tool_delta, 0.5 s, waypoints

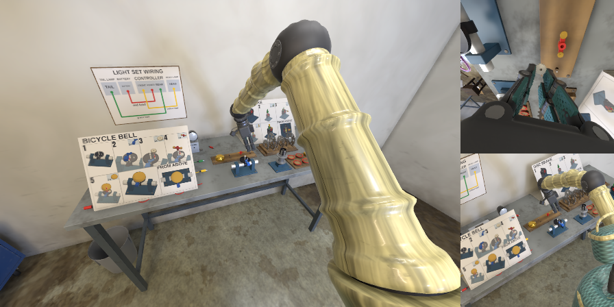R 119 462 777, 34 94 -4, 3 3 100, 17. Camera 543, 0 55 84, 100 0 0

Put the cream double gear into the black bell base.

R489439474496533476483
